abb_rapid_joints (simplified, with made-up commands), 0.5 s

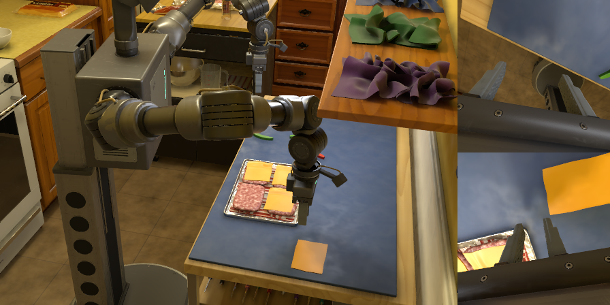R joints 118 34 -124 99 -68 18 -18, 551 -292 65, 3 0 -100, -16 -99 -1, 29. L joints 138 59 -128 128 -79 21 -23, 399 399 114, 0 0 -100, 8 -100 0, 80. Torso joints 662. Base. Camera 461 -1434 916, -8 86 -51, 100 10 1
T_ROB_R: MoveAbsJ [117.6,33.6,-123.7,99.2,-68.0,18.1,-17.7], v10, fine, tool0;
T_ROB_R: g_MoveTo 29.0;
T_ROB_L: MoveAbsJ [137.5,58.6,-128.3,127.6,-79.0,20.6,-22.5], v10, fine, tool0;
T_ROB_L: g_MoveTo 80.1;
Set_torso [661.5];
Set_base [0.0,0.0,0.0];

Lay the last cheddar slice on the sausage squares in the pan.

T_ROB_R: MoveAbsJ [116.7,35.5,-127.3,89.0,-68.9,21.7,-29.5], v150, fine, tool0;
